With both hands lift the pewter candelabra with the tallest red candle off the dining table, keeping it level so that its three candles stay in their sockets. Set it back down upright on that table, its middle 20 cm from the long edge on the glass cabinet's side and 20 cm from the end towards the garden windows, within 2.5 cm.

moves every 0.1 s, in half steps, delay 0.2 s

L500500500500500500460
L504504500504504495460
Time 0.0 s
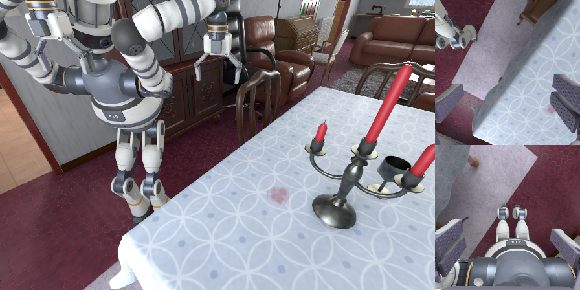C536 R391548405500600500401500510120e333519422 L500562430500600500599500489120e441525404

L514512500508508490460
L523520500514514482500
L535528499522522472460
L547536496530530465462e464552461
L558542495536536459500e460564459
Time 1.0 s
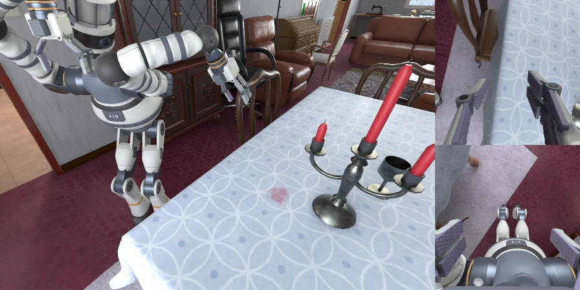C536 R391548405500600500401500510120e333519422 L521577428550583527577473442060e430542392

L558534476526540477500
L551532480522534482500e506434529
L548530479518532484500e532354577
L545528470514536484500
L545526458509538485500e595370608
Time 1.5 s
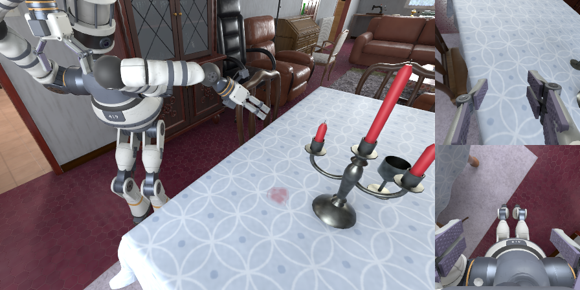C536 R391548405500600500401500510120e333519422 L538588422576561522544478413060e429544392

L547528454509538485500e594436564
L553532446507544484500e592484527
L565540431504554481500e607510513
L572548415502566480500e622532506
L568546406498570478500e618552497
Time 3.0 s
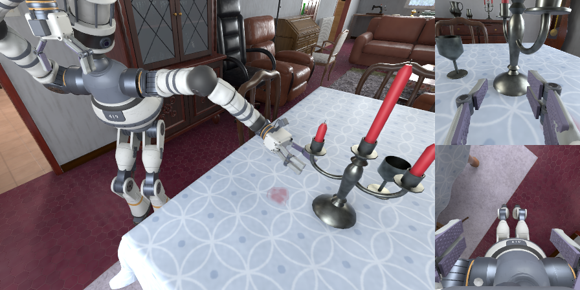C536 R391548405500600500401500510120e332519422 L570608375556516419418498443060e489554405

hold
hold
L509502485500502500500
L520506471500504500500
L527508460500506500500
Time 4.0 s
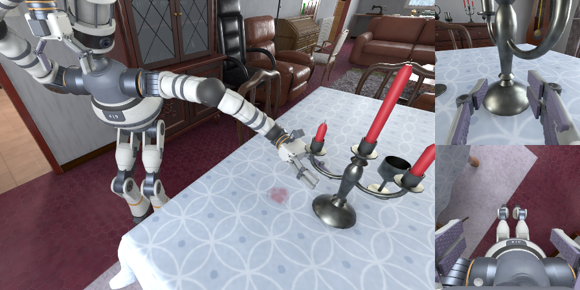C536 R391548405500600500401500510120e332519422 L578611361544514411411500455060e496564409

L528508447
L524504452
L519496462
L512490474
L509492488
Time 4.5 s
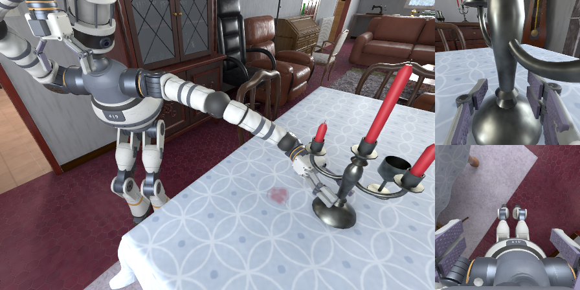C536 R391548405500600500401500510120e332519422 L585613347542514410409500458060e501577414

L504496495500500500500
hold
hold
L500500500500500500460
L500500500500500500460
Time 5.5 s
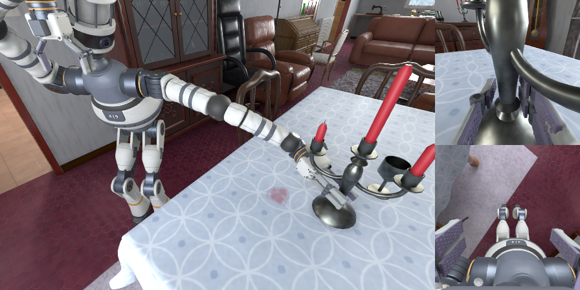C536 R391548405500600500401500510120e333519422 L587611344542514410409500458034e502581416

L500500500500500500490
hold
hold
hold
hold
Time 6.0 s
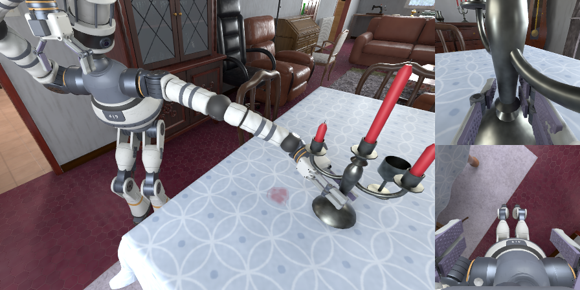C536 R391548405500600500401500510120e333519422 L587611344542514410409500458034e502581416

R506506487495492492460 L486506500
R514512473489484483460 L471510499500498500500
R519518462486480478460 L450510496e469442458
R521520458485480476460 L439510493501496502500e460436454
R524520455483478477460 L432510493
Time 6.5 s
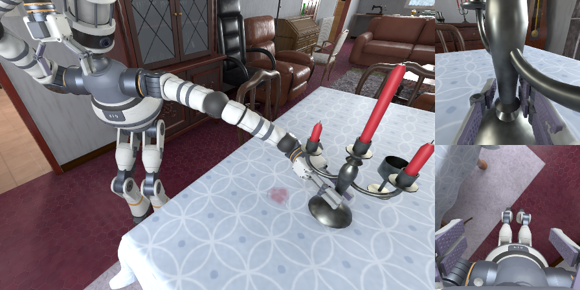C536 R393549402508600496400508503111e330520421 L583611344543513411410500457034e500577413

R521520451481478477467 L431510496501498502500
R523524450481478477500 L431508496501498502500
R524524452481478477500e467538473 L431508496502496503500
R524524452479480478500e471540473 L432508493
R524524452477480479500 L432508493502498503500
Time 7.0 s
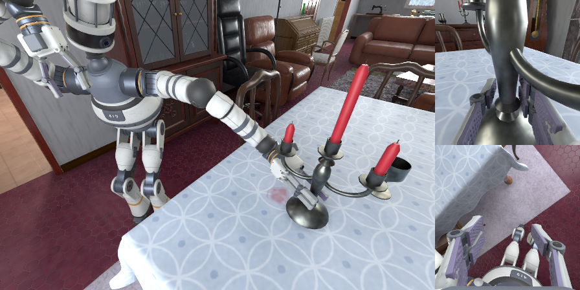C536 R399555390530594484406527480063e322526415 L566611344546513412411501454034e489563402

R525524454477480479500 L430508494502498503500e458468482
R525526454476480480500 L430508494502498503500e460470485
R526526455476482480500 L430508494502498503500
R527526457476482480500 L431508496502498503500
R530526458473482479500 L430508494502498503500
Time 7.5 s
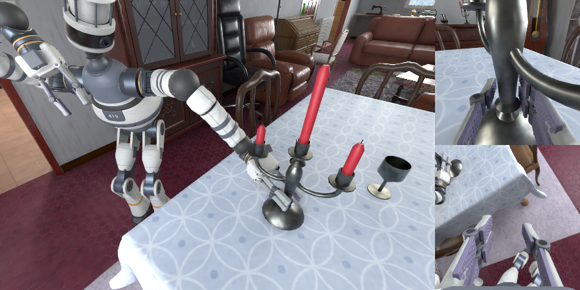C536 R405562378550582474417537457046e315536409 L548611343549513414413501451034e477554396

R531528459471484480500 L430508494502496503500e453478489
R533528463472484482500 L429508495
R535528466472484482500 L431506496502498503500e441490485
R538528467469486481500e496548482 L430506494502498503500e427498482
R536530468471486483500 L430506494502498503500
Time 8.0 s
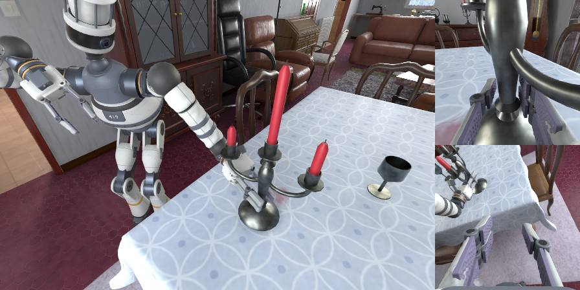C536 R414569367568565466432537437046e311547404 L530611342552513415415500448034e464549392

R540532470471488483500 L430506497502498503500
R546532471468488482500 L430506494502498503500e430496494
R547532473468490482500 L430506494502496503500e420500496
R547534473469490484500 L429506495
R550536474469492484500 L430506497501498502500
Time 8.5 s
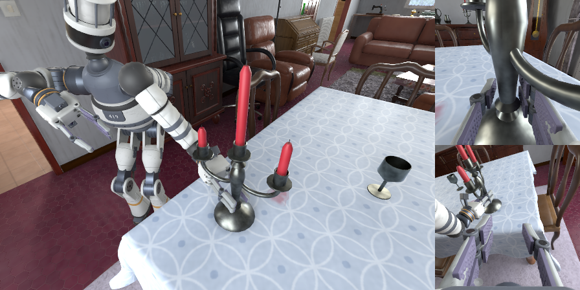C536 R425577359580543459446526420046e313559400 L513611341555513417417500445034e446548389

R554536473467492485500 L431506496501498502500
R552536474467494485500 L436506495501498502500
R551534475469496484500 L443506495501498502500
R546532476473498486500 L456504497e471492511
R538528478478498490500 L470502497501500502500
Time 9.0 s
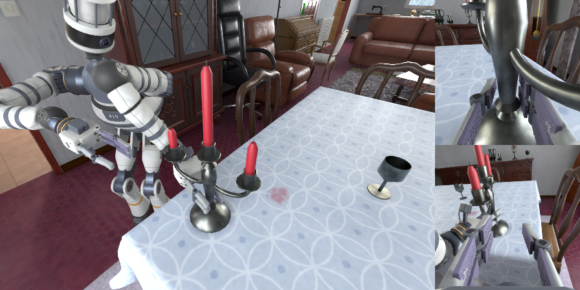C536 R438586353588520457454509411046e321577396 L496611341557513419418500442034e428547391

R523516488487500494500 L483502499
L492502498501500502500
hold
hold
R501502497 L499502498501500502525
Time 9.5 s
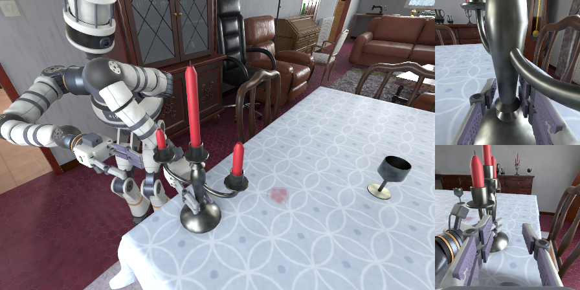C536 R445590349589509456456500410046e329591397 L490611340558513420419500442034e423546393

hold
hold
R500500500
hold
L501500502
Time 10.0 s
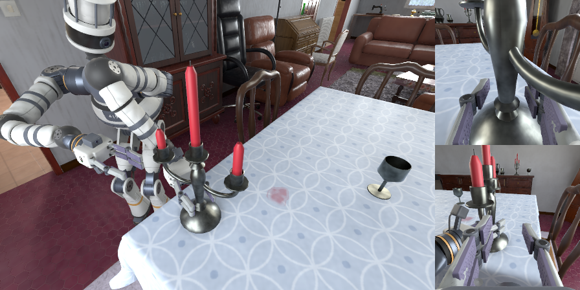C536 R445591349589509456456500410046e330591397 L490612340558514420419500442060e423546393

hold
hold
L500500500500502500500
L500506500500510500500
R503500501e504508502 L502512499500520500500
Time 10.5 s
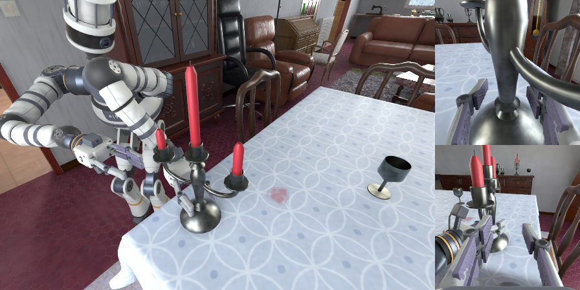C536 R445591349589509456456500410046e330591397 L490612340558514420419500442060e423546393

R514504503e515518505 L501510497500528500500
R526508505e528522506 L499506498500536500500
R538508507e536520506 L497502499500538500500
R546508509e544516506 L498500501500538500500
R546510509 L499496498500538500500
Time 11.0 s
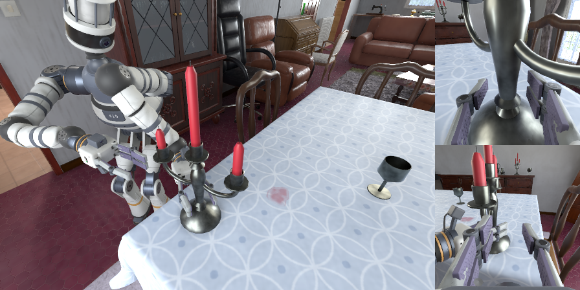C536 R448591350589509456456500410046e333594398 L490613340538514408407500462060e430549390

R546510509 L499494498500538500500
R546510506 L497492499500538500500
R548508505 L498492501500538500500
R545506500 L500488500498538501500
R543506497 L500486500498538501500
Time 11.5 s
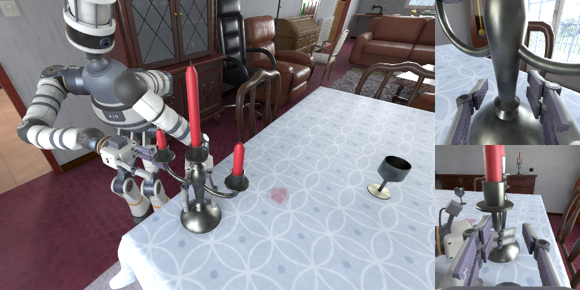C536 R461594352589509456456500410046e345597400 L489612340504514401400500496060e441554387

R535504492 L498486501500532500500e540512501
R527502490 L498486501500526500500e539496506
R513500494 L500490500500516500500e526496505
R503502498500500500500 Le511498503
hold
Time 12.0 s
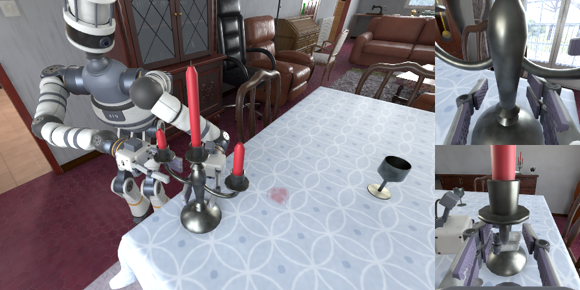C536 R470595350589509456456500410046e356594402 L489609340476514404403499525060e452557387

hold
hold
hold
R500500500500500500460 L500502500499500498460
R500500500500500500460 L500502500499500498460
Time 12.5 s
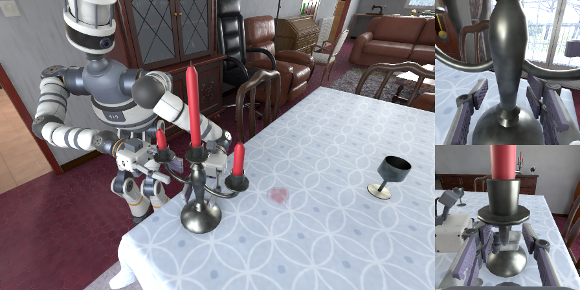C536 R470595350589509456456500410046e357594402 L489608340474514404403500526060e453556387

R500500500500500500460 L500500500500500500460
L500500500501500502460
R500500500500500500460 L500500500500500500460
R500500500500500500473 L500500500500500500490
L501500502500500500490
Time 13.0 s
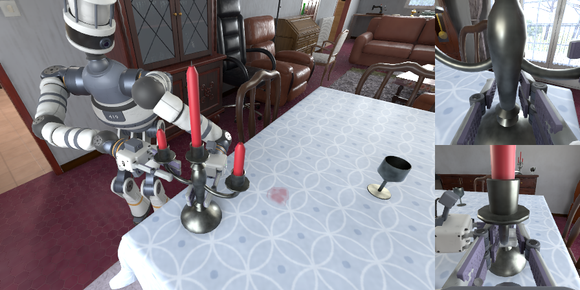C536 R471595351590509456456500410015e357594402 L489608340475514404403500526035e453556387

L501500502500500500490
hold
hold
hold
hold
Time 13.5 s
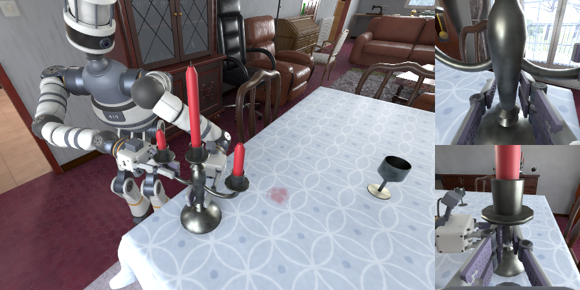C536 R471595351590509457457500410011e357594402 L489608339475514404403500525035e453556387

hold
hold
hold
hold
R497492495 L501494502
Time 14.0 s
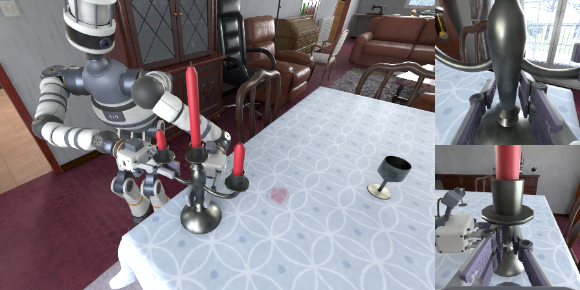C536 R471595351590509457457500410011e357594402 L489608339475514404403500525035e453556387

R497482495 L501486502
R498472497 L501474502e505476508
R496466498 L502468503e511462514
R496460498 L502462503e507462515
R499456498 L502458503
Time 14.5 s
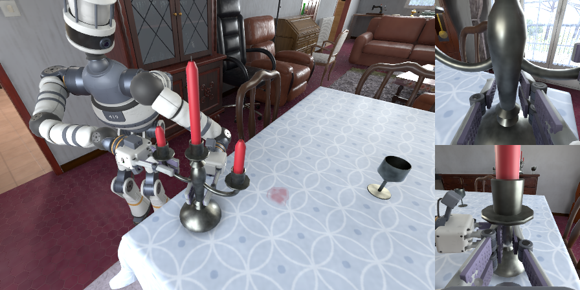C536 R471592351590510457456501410011e357591401 L489605339475515404403499525035e453554388

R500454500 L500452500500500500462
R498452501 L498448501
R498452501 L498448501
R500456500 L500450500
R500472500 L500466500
